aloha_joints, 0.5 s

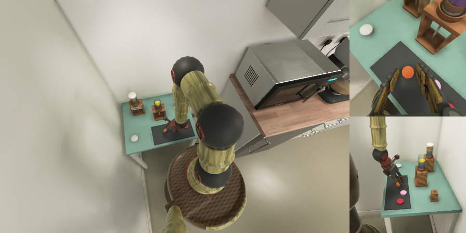R joints 11 20 67 96 142 28 -5, 449 -1 55, 37 22 -90, 52 -85 0, 53. Torso joints 412. Camera 33 159 1085, 41 -23 -88, -49 -87 0
[0.200, 0.352, 1.177, 1.673, 2.480, 0.495, -0.096, 0.40, 0.412]

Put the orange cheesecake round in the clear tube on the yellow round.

[0.202, 0.393, 1.196, 1.627, 2.492, 0.505, -0.112, 0.27, 0.412]
